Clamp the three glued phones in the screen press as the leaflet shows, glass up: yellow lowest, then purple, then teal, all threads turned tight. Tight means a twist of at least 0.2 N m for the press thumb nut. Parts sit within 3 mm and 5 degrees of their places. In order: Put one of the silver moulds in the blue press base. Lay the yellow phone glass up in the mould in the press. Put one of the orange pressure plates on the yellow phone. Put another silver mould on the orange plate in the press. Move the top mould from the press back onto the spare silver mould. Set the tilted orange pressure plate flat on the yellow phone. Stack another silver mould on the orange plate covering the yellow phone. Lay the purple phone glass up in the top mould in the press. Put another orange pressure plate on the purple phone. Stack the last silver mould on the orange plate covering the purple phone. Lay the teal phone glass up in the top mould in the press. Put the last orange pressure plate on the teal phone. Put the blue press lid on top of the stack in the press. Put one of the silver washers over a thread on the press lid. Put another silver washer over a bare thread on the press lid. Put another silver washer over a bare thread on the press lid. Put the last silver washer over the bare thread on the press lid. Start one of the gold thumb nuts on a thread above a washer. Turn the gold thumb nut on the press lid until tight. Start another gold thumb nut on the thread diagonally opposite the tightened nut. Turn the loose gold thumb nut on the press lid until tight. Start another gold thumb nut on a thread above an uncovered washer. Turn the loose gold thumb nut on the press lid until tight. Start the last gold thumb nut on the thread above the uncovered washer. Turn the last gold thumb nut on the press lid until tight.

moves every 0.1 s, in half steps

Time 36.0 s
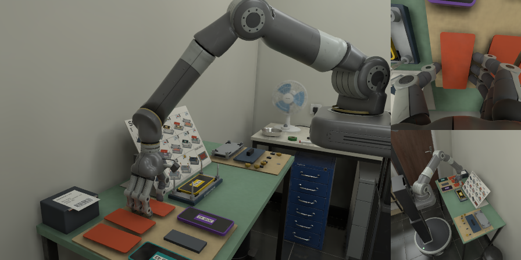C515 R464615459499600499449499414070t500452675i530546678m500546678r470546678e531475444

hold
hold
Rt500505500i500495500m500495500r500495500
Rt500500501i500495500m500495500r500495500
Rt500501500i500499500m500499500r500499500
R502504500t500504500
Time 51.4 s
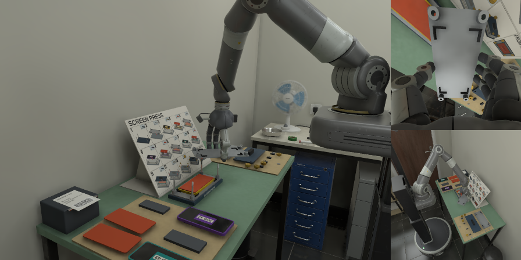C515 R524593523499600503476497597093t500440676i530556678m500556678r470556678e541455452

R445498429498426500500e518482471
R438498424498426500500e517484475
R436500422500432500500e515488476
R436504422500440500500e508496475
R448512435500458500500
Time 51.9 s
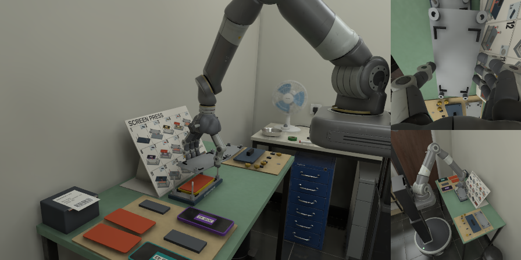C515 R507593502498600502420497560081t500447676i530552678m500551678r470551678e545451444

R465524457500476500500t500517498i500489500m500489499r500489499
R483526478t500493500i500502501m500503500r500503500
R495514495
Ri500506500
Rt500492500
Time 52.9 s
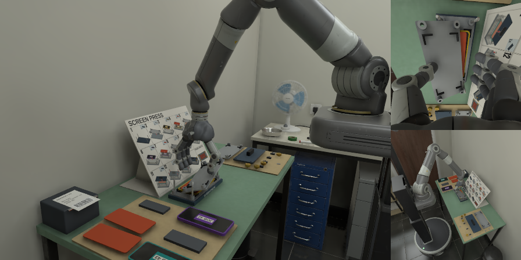C515 R502597496498600502414497551082t500445676i530551678m500550678r470550678e543454442

Rt500500501
R500496500t500494500i500506500m500506500r500506500
R502478502499498496500t500486500i500512500m500512500r500513500
R503464506499498492500t500489500
R506472515497494480500t500494500m500507500r500507500
R514490524495490466500t500499500
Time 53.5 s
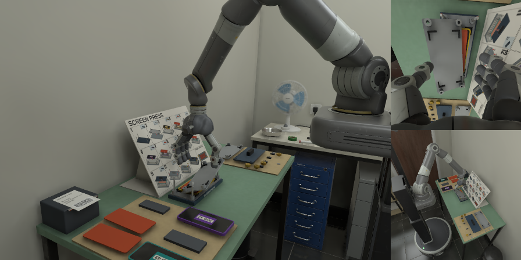C515 R504591497505600501413504549104t500434676i530562678m500561678r470562678e544454441

R514502528496488460500
R514504528496490462500
R514504524498492472500
R513504520499494482500
R507504509499498490500
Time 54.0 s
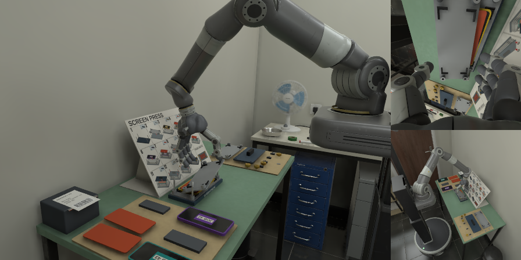C515 R508592504534594500414531541104t500435676i530562678m500562678r470562678e535466445

R502502502499500496500
hold
hold
hold
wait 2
R504512499
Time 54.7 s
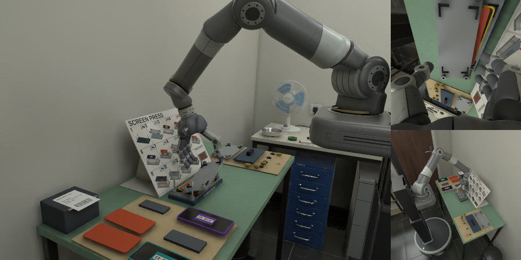C515 R508592504536593500415533541104t500435676i530562678m500562678r470562678e535467446

R510524499500500502500
R512528500e493514493
R512526500
R508524499
R506520501
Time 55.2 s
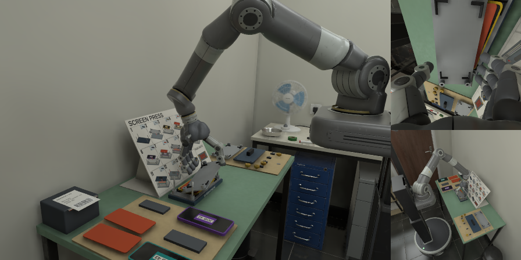C515 R511599504535594500414532541104t500435676i530562678m500562678r470562678e533470445

R506516501
R506514499
R504510499
R504506501
hold
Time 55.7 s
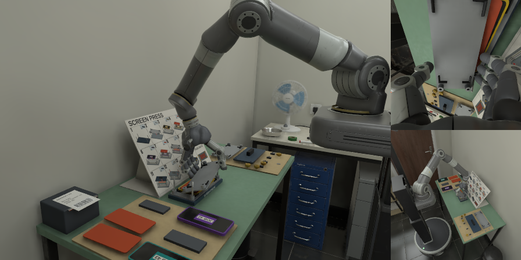C515 R512603504535594500414532541104t500435676i530562678m500562678r470562678e532472446

R500500500
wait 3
Rt500510500i500491500m500492500r500492500
Rt500512500i500488500m500488500r500488500
Rt500503500i500499500m500500499r500501500
Rt500507500i500499500m500499500r500500501
Rt500516499i500495500m500496500r500496500
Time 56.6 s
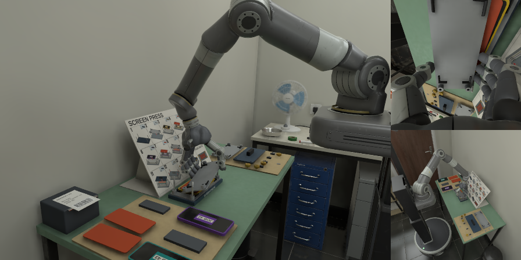C515 R512603504535594500414532541095t500440676i530558678m500558678r470559679e532472446

Rt500521499i500491501m500491501r500491500
Ri500490500m500491500
Rt500521499i500487500m500488500r500489500
R500498500t500521498r500489499
R500496500
R500492500
R502486500
R502480502
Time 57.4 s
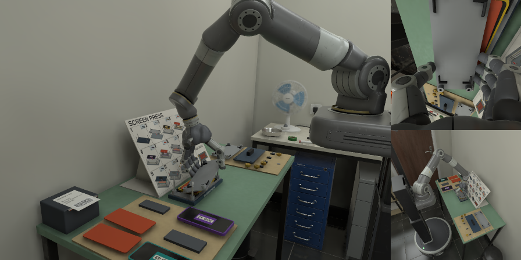C515 R512601504535594500414532541093t500442676i530557678m500557678r470557678e533470445

R502472502
R504464499
R504456499i500492500
R506458499t500494501i500502500m500501500r500499500
R506458499i500504500m500503500
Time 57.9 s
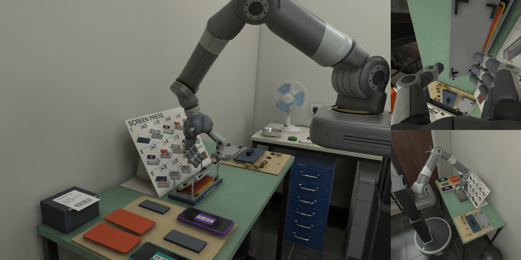C515 R513591504534594500414531541066t500459675i530547678m500547678r470548678e537463445

R504468499
hold
R500498500
hold
R502500498502500502500t500506500i500494500m500494500r500494500
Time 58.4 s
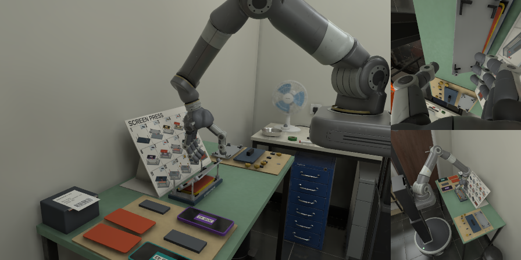C515 R514587504535594500414532541079t500448676i530550678m500550678r470550678e539460444

R503500492507502509500t500512500i500488500m500488500r500488500
R504498483515502518500t500512500i500488500m500488500r500488500
R506498475522502525500t500512500i500488500m500488500r500488500
R508498473527504530500t500512500i500488500m500488500r500488500
R506498475529504532500t500513500i500488500m500488500r500488500
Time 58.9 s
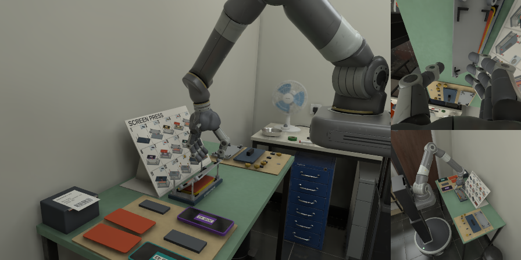C515 R515587499517598514412509546049t500462676i530534678m500534678r470534678e548453432

R507500477529504534500t500502499i500499500m500499500r500500501
R507500477529504534500t500509497i500496499m500496499r500496499
R507500477529504534500t500506500i500495500m500495500r500495500
R505500479529504534500t500509498i500495499m500495499r500495499
R505502479531504534500t500515496i500491498m500492498r500492498
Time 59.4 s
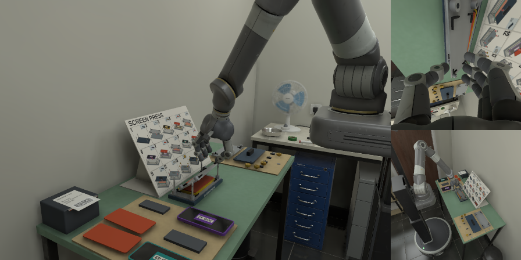C515 R515587494487591540418468547029t500473675i530526678m500525678r470525678e562448415

R507502479531504534500t500499500i500500501m500500501r500501500
R507504477531504534500t500503500i500497500m500497500r500497500
R507508479529504534500t500494503i500502501m500502501r500501501e517544437
R509512478529502534500e516564427
R509518480529502532500r500501501e521594408
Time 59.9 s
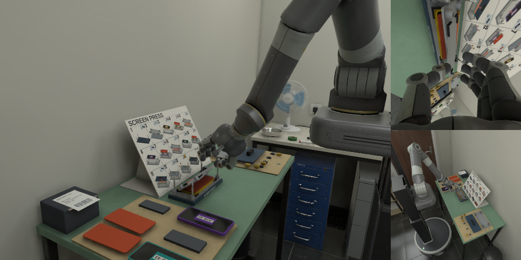C515 R517587489465571562434435537023t500477675i530523678m500523678r470523677e568458397

R512526484524504527500
R513534492514502516500
R512534500
R507520503
hold
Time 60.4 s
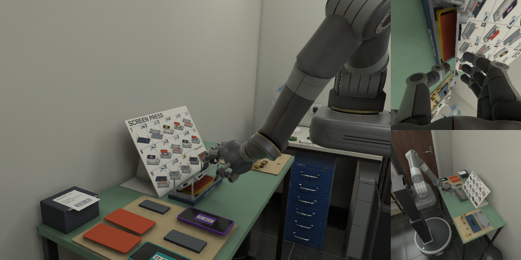C515 R519595487456554572446420527027t500474676i530524678m500524678r470524678e571477384

hold
hold
hold
hold
hold
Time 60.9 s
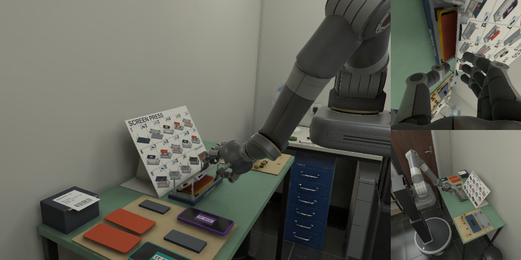C515 R520595487456554572446420527027t500474676i530524678m500524678r470524678e571476384

R495506509
R490512518
R485516522
R484520527
R484520527500500500500
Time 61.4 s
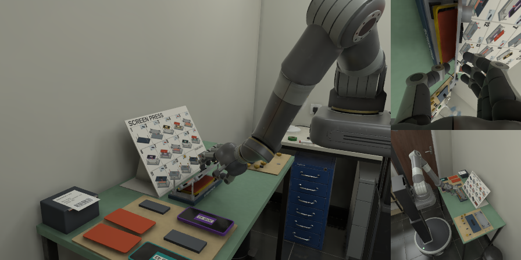C515 R516599492456554572446420527027t500474676i530524678m500524678r470524678e564480387

R484518527
R487516522
R490514518
R492510513
R495506509
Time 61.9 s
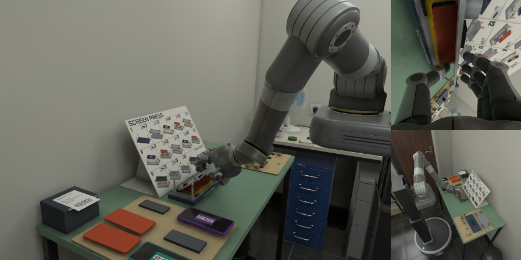C515 R513603498456554572446420527027t500474676i530524678m500524678r470524678e556485392

R499502504
hold
R500500500
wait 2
Rt500505500i500495500m500496500r500495500
hold
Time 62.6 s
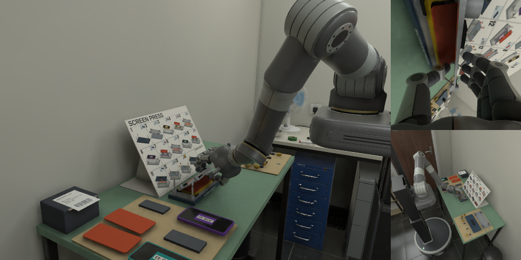C515 R513603498456554572446420527025t500475676i530523678m500524678r470523678e555485392

Rt500505500i500495500m500495500r500494500
Rt500505500i500495500m500495500r500494500
Rt500505500i500495500m500496500r500495500
Rt500505500i500495500m500495500r500494500
Rt500505500i500495500m500495500r500494500
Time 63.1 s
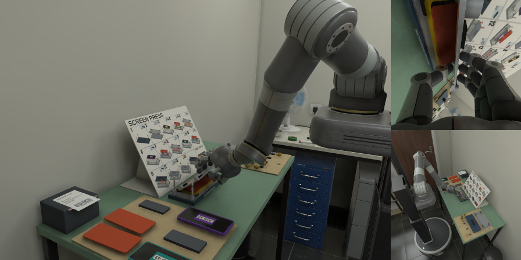C515 R513603498456554572446420527009t500483676i530514678m500516678r470514678e555485392

Rt500505500i500495500m500495500r500494500
Rt500505500i500495500m500495500r500494500
Rt500501500i500495500m500495500r500499500
Ri500499500m500495500
Rt500505498i500498499m500499499r500496498
Rt500513494i500494497m500496497r500491496
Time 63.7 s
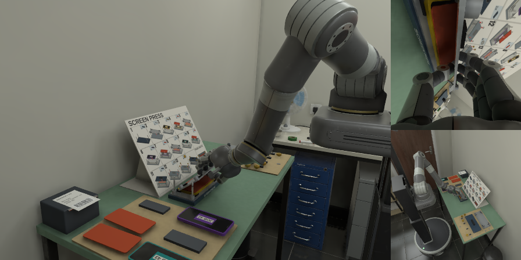C515 R513603498456554572446420527001t500486676i530510678m500510678r470510679e555485392

Rt500520491i500490496m500492496r500488495
Rt500521490i500489495m500490496r500487495
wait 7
R500498500
R500496500
R502494500
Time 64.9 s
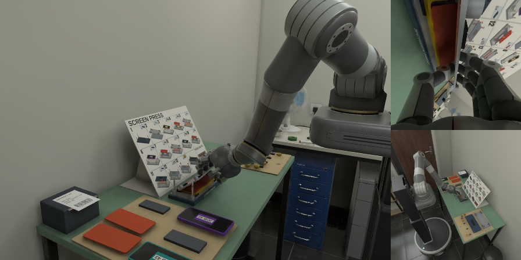C515 R513603498456554572446420527000t500488676i530509678m500509677r470509678e556485392

R504490499
R504486497500500502500
R505484495503500506500
R509484495506502511500
R511484492509502517500
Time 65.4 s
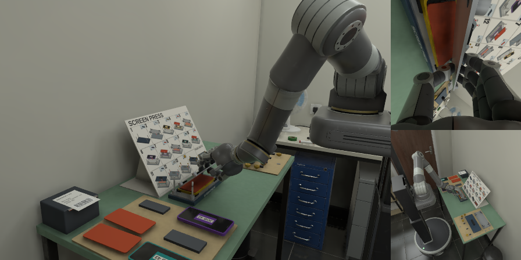C515 R514599497455551573450418526000t500488676i530509678m500509677r470509679e559484389

R507484491511502521500
R505486493514504524500
R503488495516504528500
R501488496516504528500
R500488498514504526500
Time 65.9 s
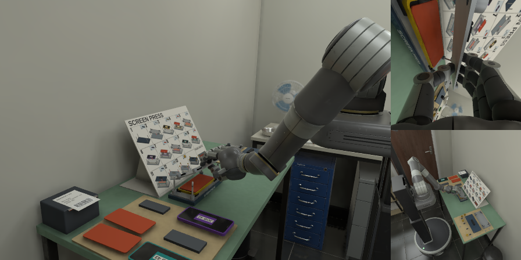C515 R515595495448532579468407517000t500488676i530509678m500510677r470509679e570501377

R496492501514504524500
R496494501511502519500
R498496500508500513500
hold
R500498500
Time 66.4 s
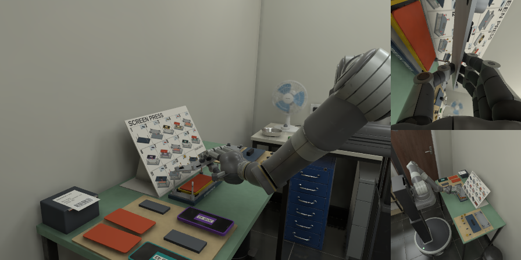C515 R514593495446515583486401508000t500488676i530509678m500510677r470509679e575512374

R500498500500500502500
hold
hold
hold
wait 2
R498500500501498504500t500518491i500490496m500492496
